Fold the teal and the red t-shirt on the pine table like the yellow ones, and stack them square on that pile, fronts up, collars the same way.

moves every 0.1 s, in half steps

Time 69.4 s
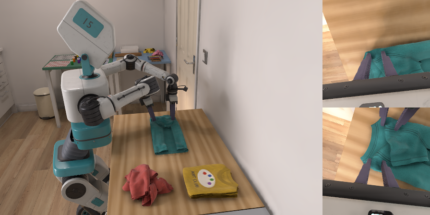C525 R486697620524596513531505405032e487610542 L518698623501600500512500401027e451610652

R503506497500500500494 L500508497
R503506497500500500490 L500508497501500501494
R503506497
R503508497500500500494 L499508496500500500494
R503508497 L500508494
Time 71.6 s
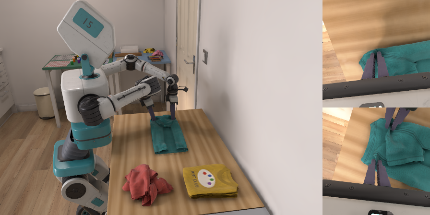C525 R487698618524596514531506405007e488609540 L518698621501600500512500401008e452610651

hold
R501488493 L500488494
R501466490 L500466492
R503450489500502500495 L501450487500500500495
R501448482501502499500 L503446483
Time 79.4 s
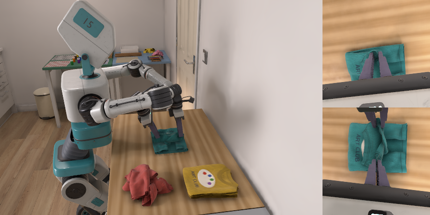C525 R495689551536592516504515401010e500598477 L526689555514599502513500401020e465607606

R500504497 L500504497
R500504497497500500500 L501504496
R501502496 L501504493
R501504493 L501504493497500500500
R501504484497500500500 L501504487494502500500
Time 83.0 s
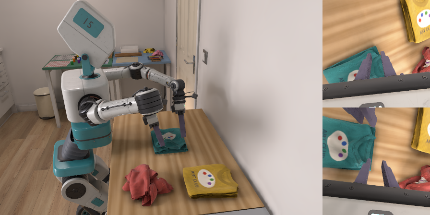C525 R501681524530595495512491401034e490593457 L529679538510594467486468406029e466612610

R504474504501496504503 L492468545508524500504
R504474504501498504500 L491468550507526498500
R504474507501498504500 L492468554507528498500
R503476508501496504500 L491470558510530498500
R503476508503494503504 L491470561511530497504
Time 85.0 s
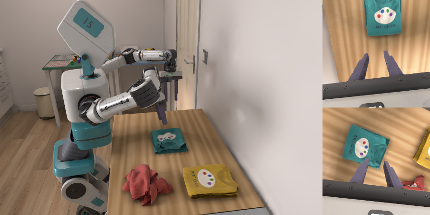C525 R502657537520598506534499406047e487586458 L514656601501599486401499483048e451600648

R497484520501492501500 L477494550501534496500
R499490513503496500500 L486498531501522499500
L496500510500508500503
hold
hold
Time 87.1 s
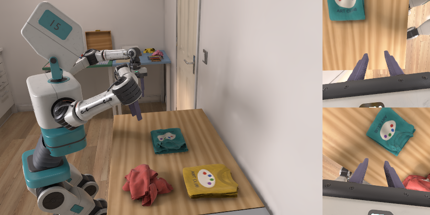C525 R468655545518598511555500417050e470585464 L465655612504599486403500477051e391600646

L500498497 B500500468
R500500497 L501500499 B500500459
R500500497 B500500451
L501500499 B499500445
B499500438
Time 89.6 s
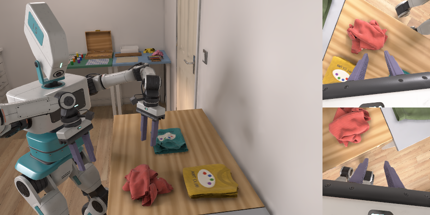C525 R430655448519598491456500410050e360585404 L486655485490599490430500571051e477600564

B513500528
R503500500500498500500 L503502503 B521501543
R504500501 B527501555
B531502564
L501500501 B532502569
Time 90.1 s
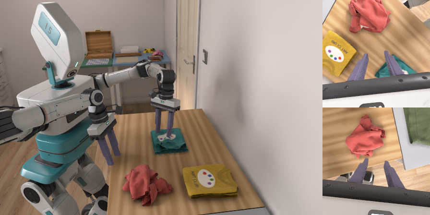C525 R457655457521598495475500403050e393585401 L504655505492599489417500556051e480600579

B532502569
R500500500 B531502565
B527502557
B522501546
B515500531
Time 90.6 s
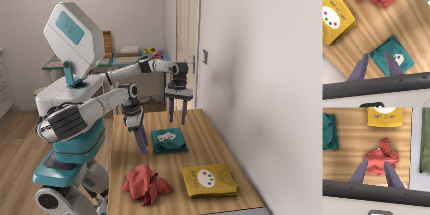C525 R485655473521598499497500400050e436585405 L520655530495599487407500537051e481600599

L497500497 B507500515
R497500497 L499500496
hold
hold
hold
hold
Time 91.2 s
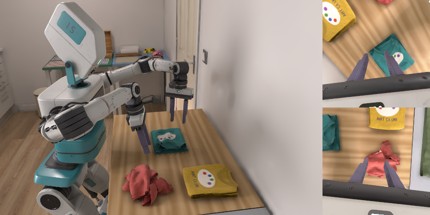C525 R486655474521598500498500400050e440585406 L521655532495599487407500536051e480600600

hold
R504504515 L501508501500506500500
R510508530501498499500 L503514503499514501500
R512512537501496499500 L504520504497518503500
R512512539501496499503 L504520504499520501500
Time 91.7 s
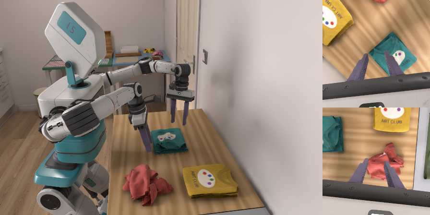C525 R488657480522598501500501400050e444585410 L521658532492599487411499546051e481602600

R512514545501496499500 L504522504499522501500
R512516548503496497500 L504524504500522503503
R514518549 L506526506499524504500
R512520551503496497503 L506526506497526503504
R514522555503496497500e529496545 L506528506499526501500
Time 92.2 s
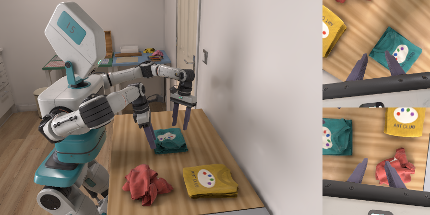C525 R491662494524597503503502400055e453584420 L523665534487598487424498565055e483607599

R512524556503496497500 L506528506500528503500
R511526555503496497500 L506530506500528503500
R509528554503494497500 L506530506499528504503
R508528555501494496500 L506530506499528504500
R508528555503496497504 L506530506500530503500
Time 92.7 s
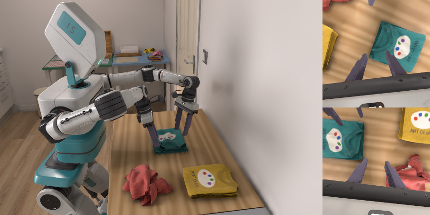C525 R494670509526596505508503400055e462585433 L525673535480598491444496583058e484612594

R507530554503496497500 L506530506500530503500
R505532552503496497505 L506528506500528503500
R504534551503496497500 L506528506500526503500
R505534549503496497500 L506528506500526503503
R506532545503496497500 L506526503500524503500
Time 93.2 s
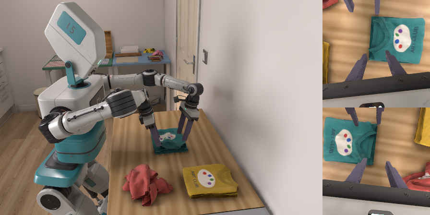C525 R496679523528596508511505401060e468590445 L526681536476597497468495594058e485616588

R502532541503496497500e512512539 L504524504501524501504
R502530538503496497500 L506522506501522501500
R501528537501496499503 L506520506501520501500
R501526534501498499500 L503520503501518501500
R502522527501498499500 L503516503501516501500
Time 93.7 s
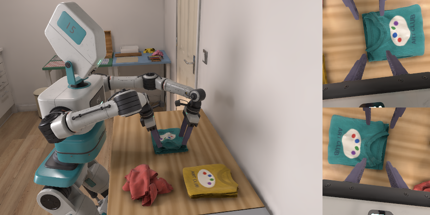C525 R496686533529595510514506401063e471594456 L527687538474596503487493599062e486619583

R500514514501498499500 L503508503
hold
R499500501 L500500500500500500500
hold
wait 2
R500506500 L500506500
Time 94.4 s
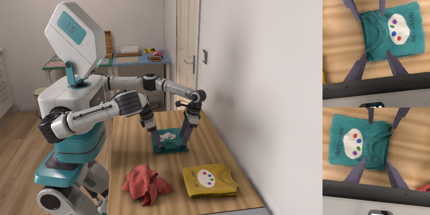C525 R496688534530595511515507401063e472595457 L527687538474596504489493599062e486620582

R499512501500500500497 L500514503
R499518504 L500520503
R499520504499502499500 L500520503497500500497
R499520501 L501522504
R499520501 L501522504
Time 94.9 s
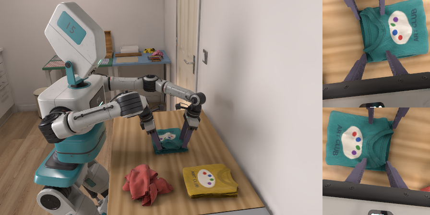C525 R496692535530595510514506401060e473597460 L527692539473596502489494599062e486622583

R499518501 L500520503500500500496
R499514501 L500516503
R499508501499500499497
hold
hold
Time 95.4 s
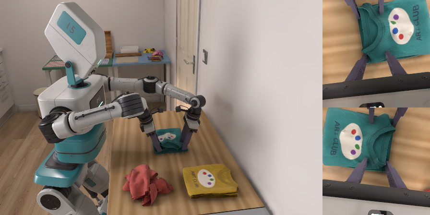C525 R496695535531595509514505401057e473599461 L527696539473596502489494599058e486624583

hold
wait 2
R500502500 L500502500
R501504501 L500504500
R501506501 L500506500
R501506501 L497506500
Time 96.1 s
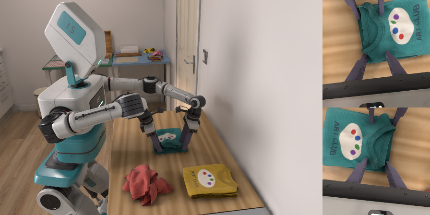C525 R496696535531595509514505401057e473599461 L527696539473596502489494599058e486624583

R503506500 L497508500
R503506500 L499508501
L500506500
R500504500 L500506500
R501504501499500501497 L499508501500500500496
R501506504 L497508503
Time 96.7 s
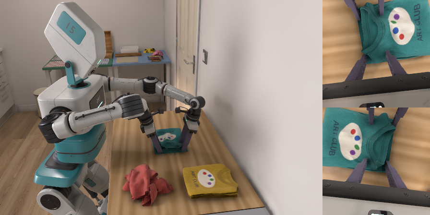C525 R496697535530595509514505401057e474600462 L527697539474596502489494599058e486625583

R501506504500500500493 L499508504499500501492
R501504504 L497508506
R500504506500500500490 L497508506500500500490
R500506506 L499508504
R499506504500500500494 L499508504500500500495
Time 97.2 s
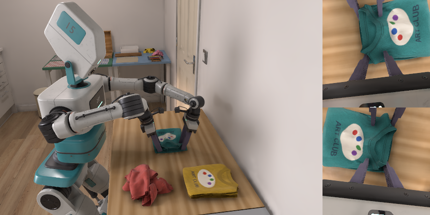C525 R497697537531595509514505401047e474600463 L527697540474597502489495599046e486625585

R499506504 L499508507
R500508503499500501496 L500508506500500503496
R500508506 L499508507
R500506503499500501495 L499508504500500500495
R499506504 L499508507
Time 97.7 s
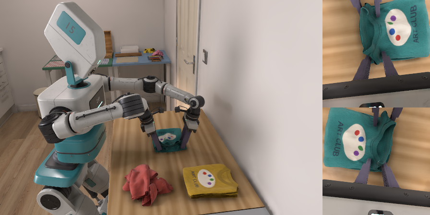C525 R496697538530595509514505401033e474601464 L527697541474596502489495599034e486625586

R500508503500500500495 L500508506500500500495
R500508506 L499508507
R500508503499500501496 L499510504499500501496
R499508504 L500508506
R499508504500500500494 L499508504500500500495
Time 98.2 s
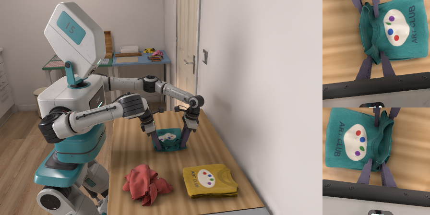C525 R496697539530595509514505401026e474601465 L526697542474596502489495599026e486625587

R500508506 L499510507
R499508504499500501495 L500510506500500500494
R499510504 L499510507
R500510503499500501491 L499508504499500501491
R500508503500500500491 L499510504499500501491
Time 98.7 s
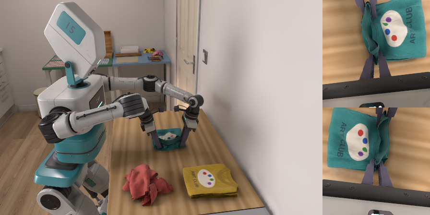C525 R496697540531595509514505401013e474601466 L526697544474597502489495599013e485624589

R499510501499500501494 L501510501499500501494
R500510500499500501494 L501510501500500500494
R500508500499500501495 L501510501500500500494
R499508499500498500495 L501508501500500500494
R499510501501498501495 L500510500500500500495
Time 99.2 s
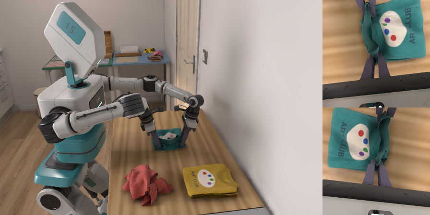C525 R496697540531595509514505401010e474601466 L526697544474596502489495599011e485625589

R499510501500500503500
R497508500 L501508501
hold
hold
R500510500
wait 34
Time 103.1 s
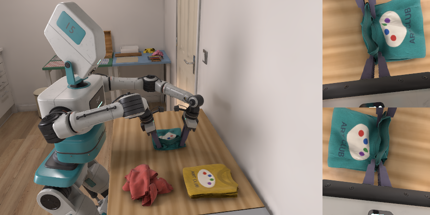C525 R496697540530595510514505401010e474601466 L526697544474596502489495599011e485624589

R497504500499500501500 L503504500
R497498500 L503496500
R499492501496500501500 L503490500497500500500
R500486500 L501486501496500499500
R500482500497502500500 L500482500496500499500
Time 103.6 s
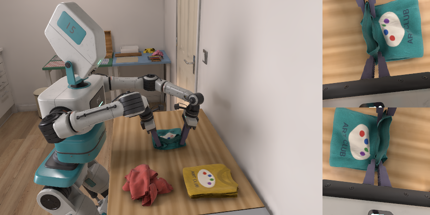C525 R496694540530595507514503401009e473600466 L526695544474597500489497599010e485624590

R499480499496502499500 L501480499496500499500
R499478499494502500500 L501478499494498500500
R500478500494502500500 L500478500494498500500
R500478500494502500500 L500476500494498500500
R500476497493500499500 L501474499494498500500
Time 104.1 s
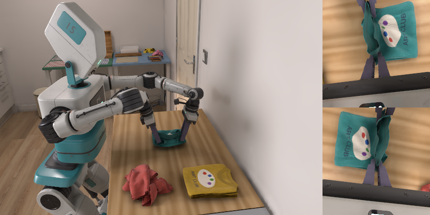C525 R496688540530595502512498401009e472597468 L527688544474597495487502599010e485621594

R503472497493500499500 L503472500493496499500
R501470496493500499500 L503472500493494499500
R501470496490500499500 L501470499493494499500
R501468493490500499500 L503468497490494499500
R503466494490498499500 L504466499489492497500
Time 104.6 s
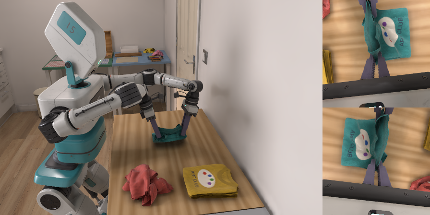C525 R497680539532595495513490401009e470592471 L527680543476596486482510598010e484618598

R503468494490498499500 L503468500490492499500
R501480496 L501478499494494500500
hold
hold
hold
hold
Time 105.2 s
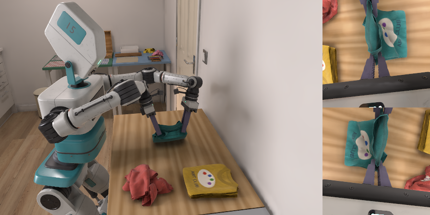C525 R497676538532594492513487402009e469590472 L528676543477596482479513597010e483617601

R500488497499498499500 L500488500
R501476496 L501476499499496499500
R501468493500496500500 L501468499499494499500
R504468490500494500500 L503470500500494500500
R504468490500494500500 L504468496500494500500
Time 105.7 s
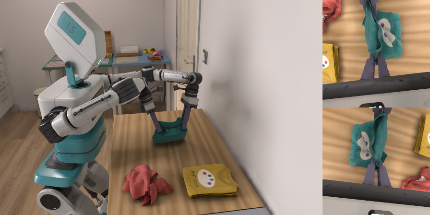C525 R497670536533594493517486402009e468587469 L528670543478596481476514596010e483614601

R504466490499494501500 L503466494500494500500
R505466486499492501500 L503466494500492500500
R507466484500490500500 L506468494500490500500
R508468483500490500500 L504468493500490500500
R508470480500490500500 L503468491500488500500
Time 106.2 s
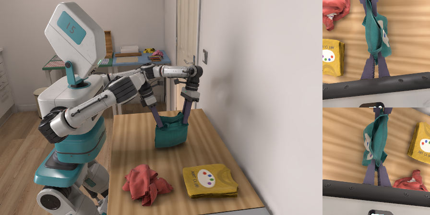C525 R499661533533594495524486404009e467584463 L529661542479596479469514594010e483610599

R510472479500488500500 L504470490500488500500
R511474477500486500500 L504474490500488500500
R511478474499486501500 L505478489500486500500
R511480472497486500500 L507480487500484500500
R515480467499482499500 L507482484499482499500
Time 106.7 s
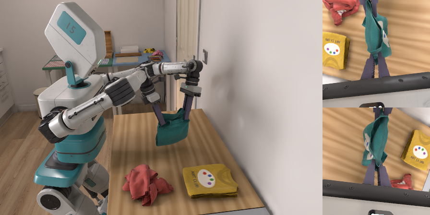C525 R502654526533594499536486408009e466582453 L530654539482596477457514589010e483607597

R518482462500480500500 L505482480499480499500
R521484456499478501500 L507482476499476501500
R523484450497476503500e489504445 L509484473499476501500
R526484447497476503500 L509486470497474500500
R526484444497474500500 L509484467497472500500
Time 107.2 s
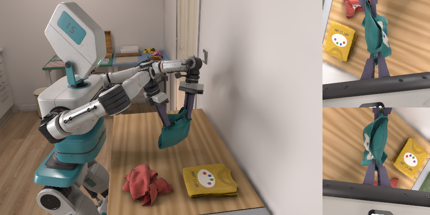C525 R508649514532595505555486418009e463584439 L532650532487595472439515578010e483605595

R527488443497472500500 L509486464497472500500
R529490442497472500500 L509488462497472500500
R530490440497472500500 L508492463497470500500
R530492443497472500500 L508494463497470500500
R529494444497474500500 L506496462496472499500
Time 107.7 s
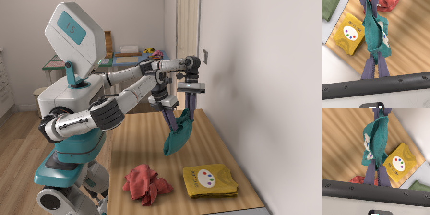C525 R515646498530595511574484435009e459589424 L534647522495594467420516558010e483603592

R530498446496474499500 L506496462496474499500e500488492
R529500447497474497500 L506498465497474500500
R529500450497476497500 L505498463497474500500
R528500451499476499500 L506500462497474497500
R529498453499476499500 L506500462497474497500
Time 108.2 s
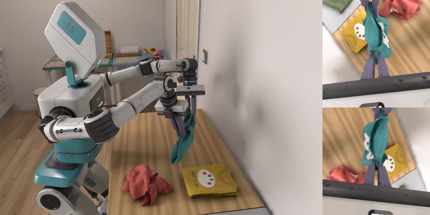C525 R523646483528595516587482455008e456595416 L536646511505594465409518536010e483601589

R529500453497478497500 L506500462497476497500
R528500454497478497500 L505500460497476497500
R529500456497478497500 L504500462497476497500
R528502457499478499500 L505500463497476497500
R526502459499480496500 L506500462499478499500
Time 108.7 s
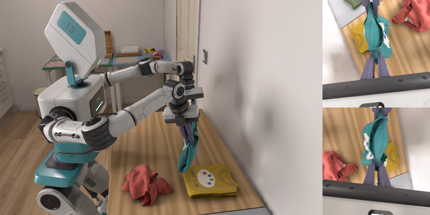C525 R530646471526594520594480474008e455599412 L537647501515592465403521514010e483599583

R526500459499480496500 L505500463499480499500
R528500460499480499500 L505502463497480497500
R526502464499482499500 L505502466497480497500
R525502466499484496500 L505500466497480497500
R523502464499484496500 L505500466497480497500
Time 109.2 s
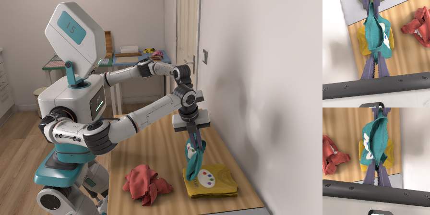C525 R537647460524594524597477491008e456602412 L538647491523592467403522495010e482598575

R522502466500484497500 L505502469497482497500
R522502471500484497500 L504502470499484499500
R521502473500486497500 L504502470500486497500
R518502476499488499500 L504502473500486497500
R511500486499492499500 L503500486
